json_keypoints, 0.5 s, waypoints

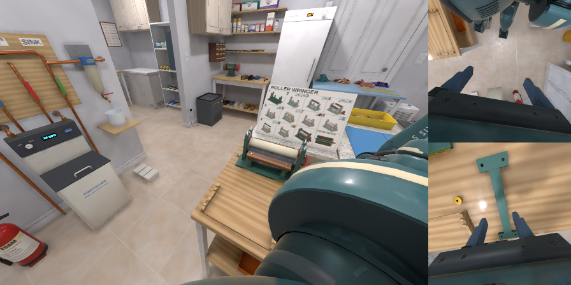R 54 -479 113, 1 1 -100, -93 -37 -1, 54. L 260 124 447, 0 0 -100, 0 100 0, 110. Base. Head -39 34. Camera 98 -55 540, 64 -51 -57, -62 -78 0
{"right": {"points": [52.7, -479.5, 232.8, 87.9, -464.7, 113.1, 19.1, -492.3, 112.5]}, "left": {"points": [260.1, 124.4, 567.4, 260.1, 189.2, 447.3, 260.1, 59.2, 447.4]}, "base": [0.0, 0.0, 0.000], "head": [-0.674, 0.601]}

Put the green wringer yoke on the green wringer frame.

{"right": {"points": [44.1, -472.5, 216.9, 79.1, -457.6, 97.2, 10.3, -485.3, 96.6]}, "left": {"points": [260.2, 124.3, 567.3, 260.2, 189.1, 447.2, 260.2, 59.1, 447.3]}, "base": [0.1, 0.1, 0.000]}
